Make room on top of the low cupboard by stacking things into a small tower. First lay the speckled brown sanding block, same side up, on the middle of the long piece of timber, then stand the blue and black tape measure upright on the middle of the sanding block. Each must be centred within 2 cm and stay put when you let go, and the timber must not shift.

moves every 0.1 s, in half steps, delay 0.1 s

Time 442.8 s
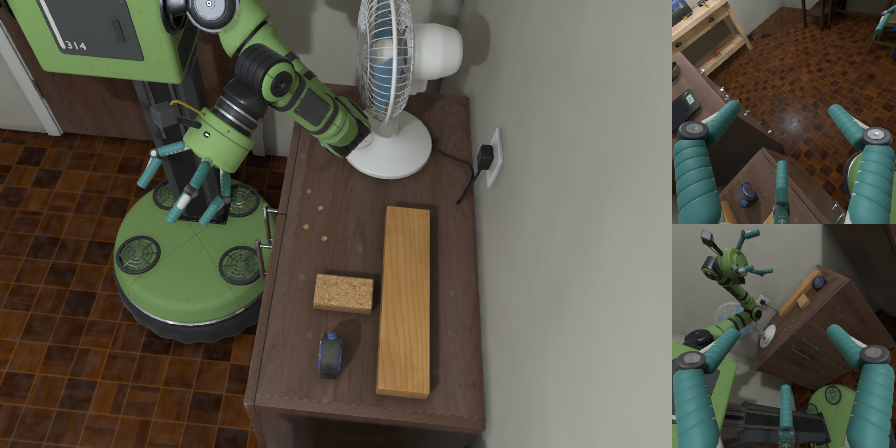C558 R370681373598519497491532406102e302704435 L448665358443553437421486559102e509692422

hold
R500496500 L500496500
R500488500e500488500 L500488500e500488500
R500476500e500476500 L500476500e500476500
R500462500e500462500 L500464500e500462503
R500450500e500452500 L500450500e500452500
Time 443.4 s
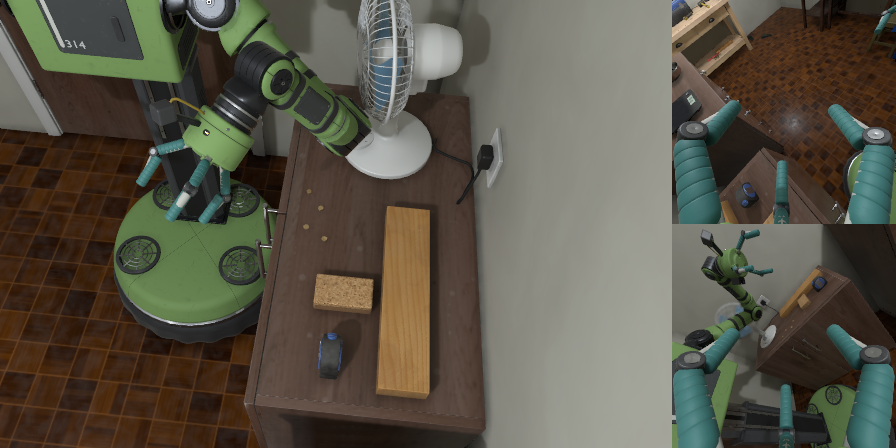C558 R370680373598519497491532406102e302702435 L448664358443553437421486559102e509690422

R500438500e499444498 L500438500e501440494
R500434500e499440496 L500434500e501436494
R500438500e499442498 L500438500e500438497
R500442500e500444500 L500442500e500442500
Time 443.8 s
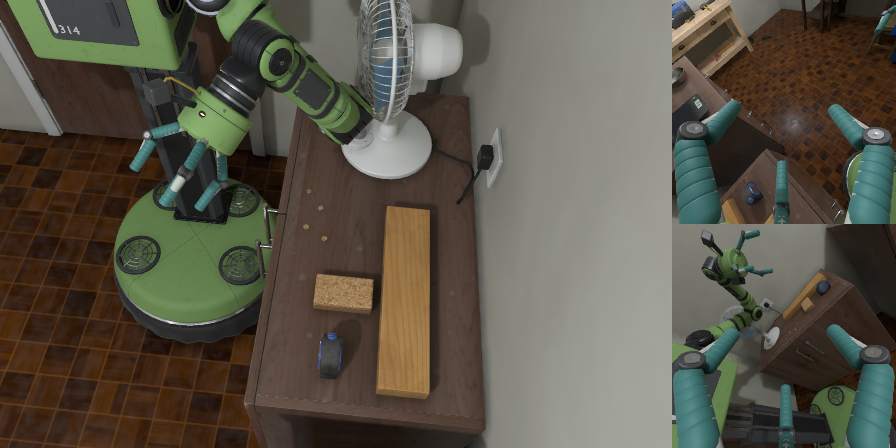C558 R370670373598519497491532406102e301694434 L448654358443553437421486559102e509681422

R500444500e500444500 L500444500e500444500
R500444500e500444500 L500444500e500444500
R500444500e500444500 L500444500e500444500
R500444500e500444500 L500444500e500444500
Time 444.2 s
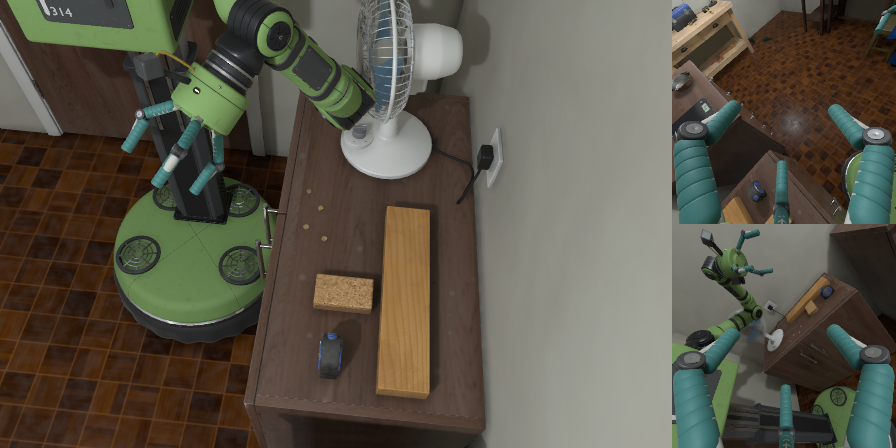C558 R370660373598519497491532406102e301684434 L448644358443553437421486559102e509671422

R500444500e500444500 L500444500e500444500
R500446500e500446500 L500446500e500446500
R500446500e500446500 L500446500e500448500
R500448500e500446500 L500448500e500448500
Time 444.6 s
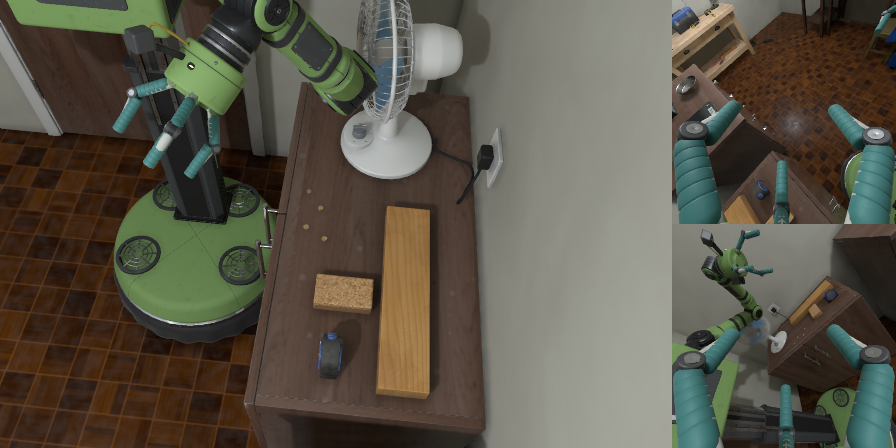C558 R370652373598519497491532406102e301675434 L448636358443553437421486559102e509662421

R500448500e500446500 L500448500e498448501
R500446500e500446500 L500444500e500446500
R500446500e500446500 L500446500e500446500
R500446500e500448500 L500446500e500446500
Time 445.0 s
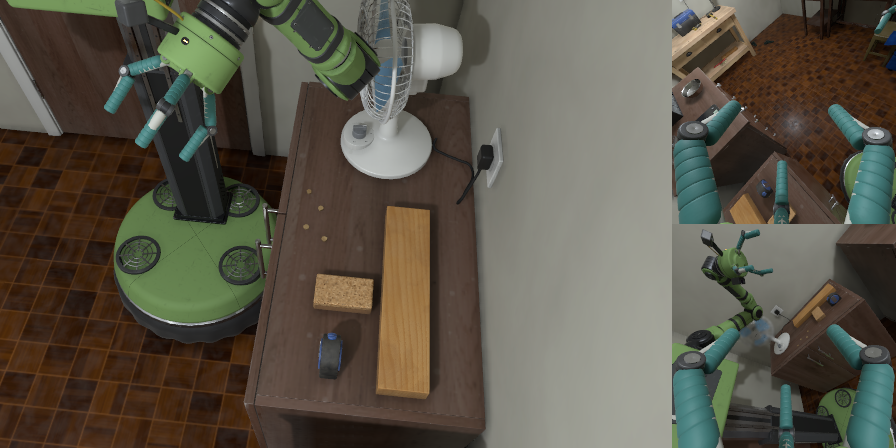C558 R370642373598519497491532406102e301666434 L448626358443553437421486559102e509654422

R500448500e500448500 L500450500e501448502
R500454500e500450503 L500454500e501452504
R500464500e502456506 L500464500e499460508
R500478500e502470506 L500476500e498474507
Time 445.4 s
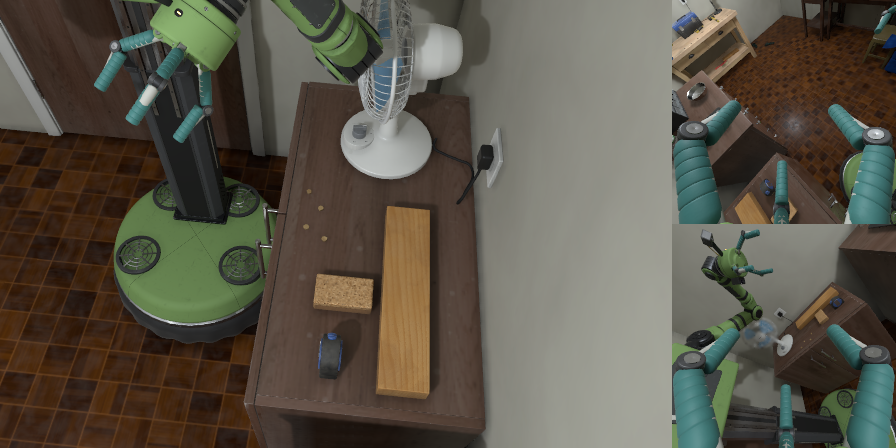C558 R370634373598519497491532406102e301658434 L448618358443553437421486559102e509645422

hold
R500496500
hold
hold
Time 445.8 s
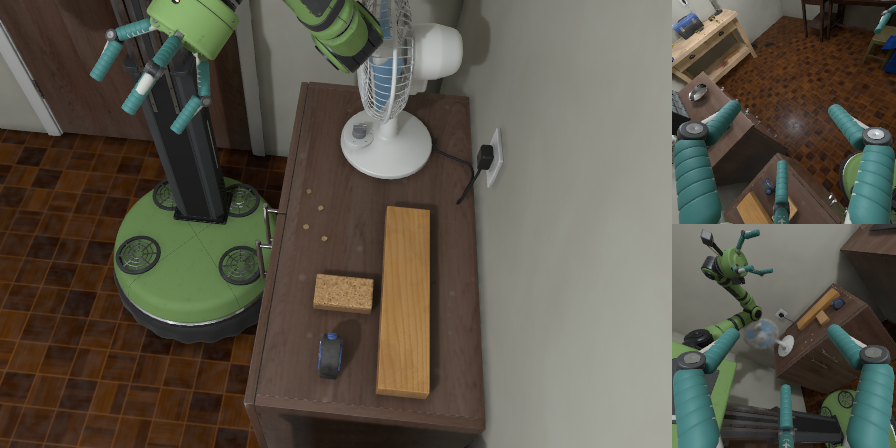C558 R370631373598519497491532406102e302654435 L448615358443553437421486559102e509642423

L509510492503490497500
L520522484506478495500
L528536475510464490500
L534544469511458488500
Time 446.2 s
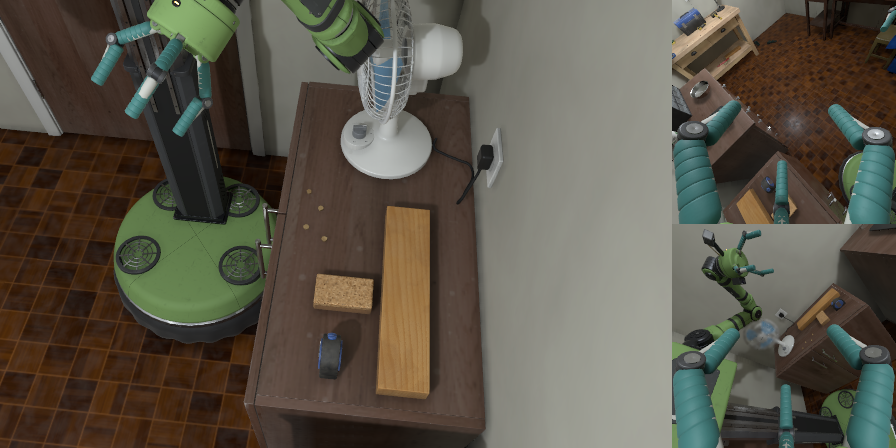C558 R370631373598519497491532406102e302654435 L449616357447554435418486555102e509641423

L538546467513454487500
L540548467513454487500
L540548470513454487500
L540550473513452487500
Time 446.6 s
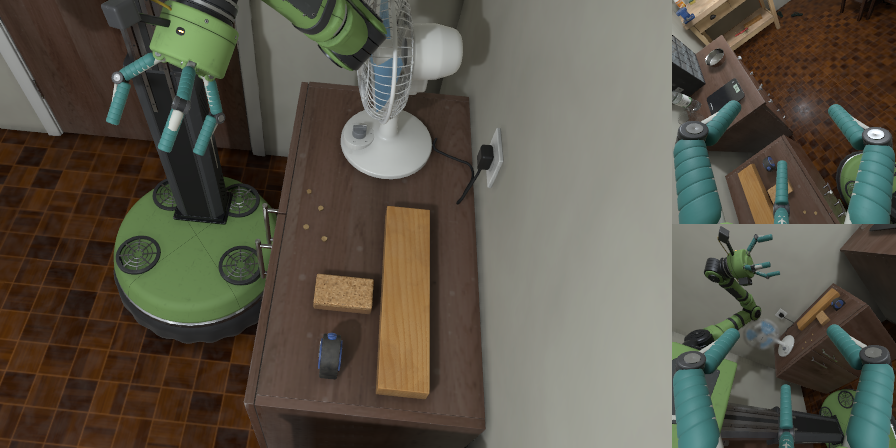C558 R370631373598519497491532406102e302654435 L455624351468562429406489533102e510640422

L540550473514452489500
L538550474514452489500e495482478
R500500500 L540550476513454487500e502470480
L541552477514454486500e508460481
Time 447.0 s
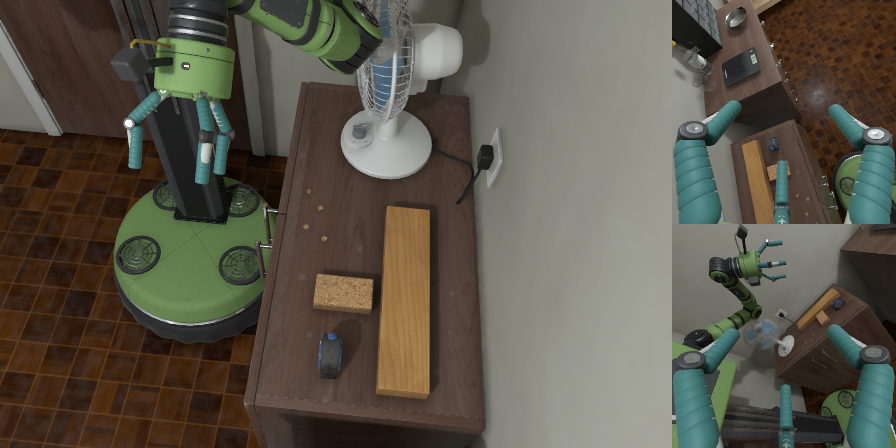C558 R370631373598519497491532406102e302654435 L461632347491569428400494506102e508639419

L542554479513454487500e501464479
L543556480513454487500e495466475
L542558482513454487500e491470474
L543558483513454487500e487472472
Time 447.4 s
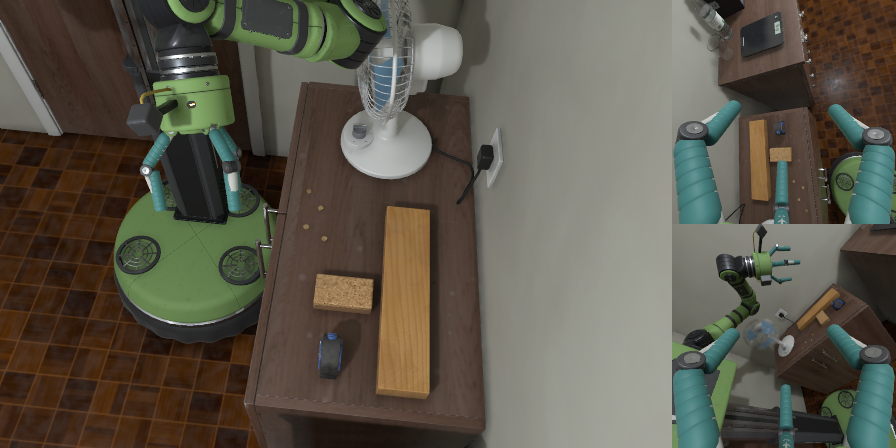C558 R370631373598519497491532406102e302654435 L467640343512574434402501483102e509633416

L541560484513454487500e483474470
L543564486514454489500e480478470
L544568490514454489500e480478470
L546570491513452487500e478482469
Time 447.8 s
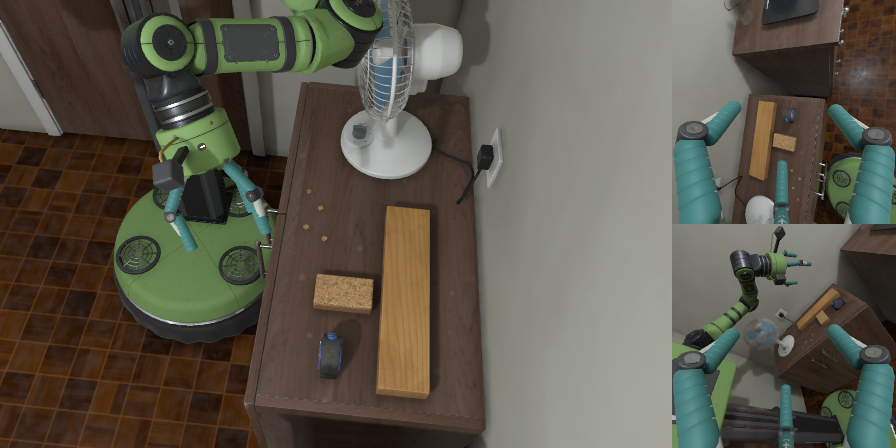C558 R370631373598519497491532406102e302654435 L475651340537577447411511455102e506629411

L547574495513454487500e475484469
L549580497513454487500e475488472
L554590503514454486500e473490473
L556600509514454489500e470494473
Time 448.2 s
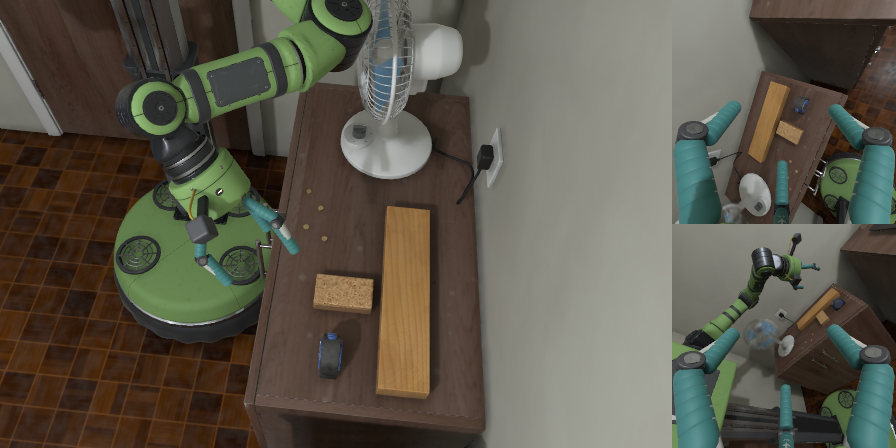C558 R370631373598519497491532406102e302654435 L481662339552577463425520437102e503626406

L561610518511458488500e475498479
L561618525511464491500e481512490
L560622536507474492500
L557624544505484496500
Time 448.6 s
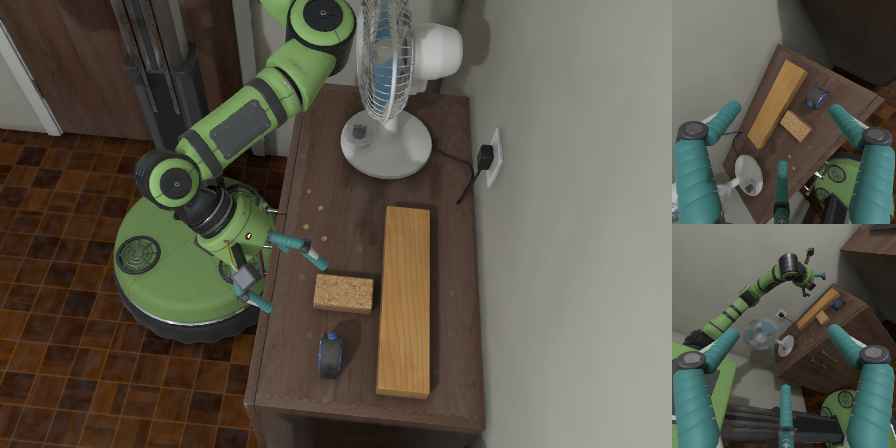C558 R370631373598519497491532406102e302654435 L492681341565574486448531421102e498626402

L553624555
L549620561
L545618569500500500500
L540614571
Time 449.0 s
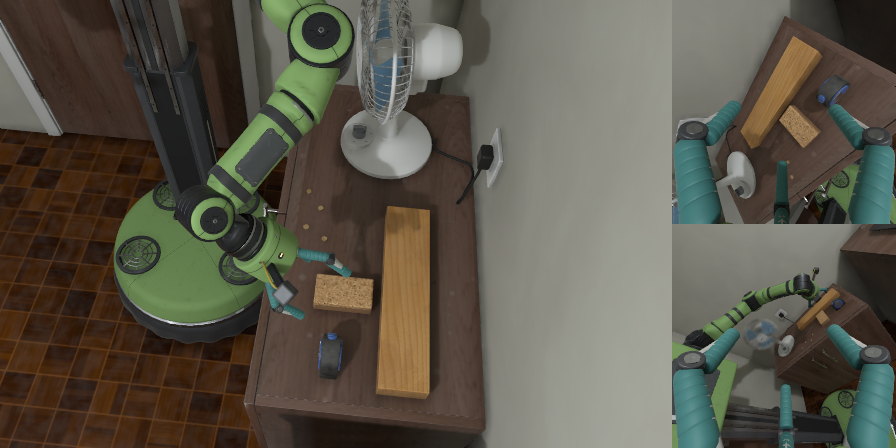C558 R370631373598519497491532406102e302654435 L501701349568573493454534418102e499633406

L535604569
L530594563
L527580550
L523566535
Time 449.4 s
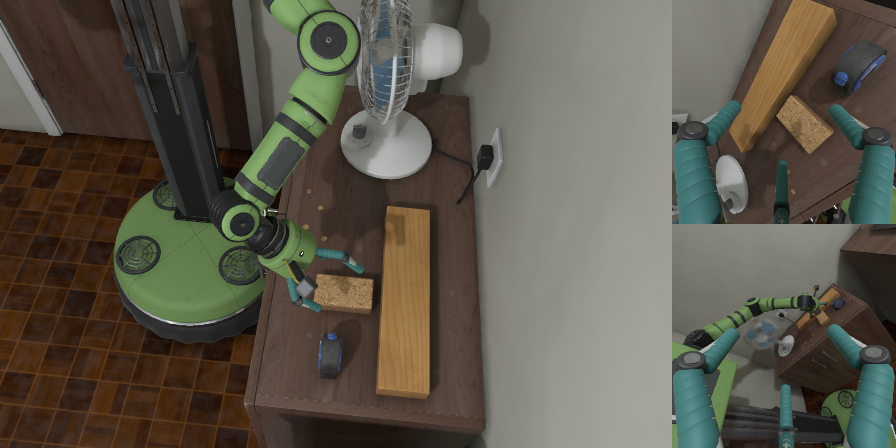C558 R370631373598519497491532406102e302654435 L507717359568573493454534418102e502639412

L516542520
hold
hold
hold
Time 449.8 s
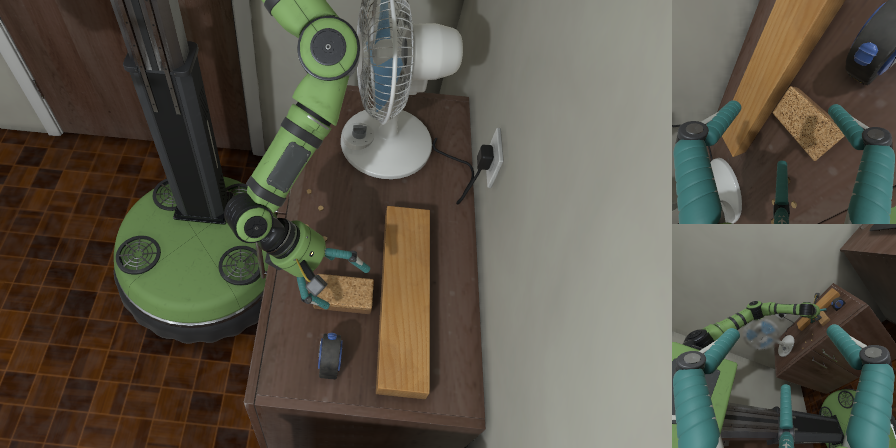C558 R370631373598519497491532406102e302654435 L511728364568573493454534418102e502643415

hold
L510516500
L517532499
L527550499
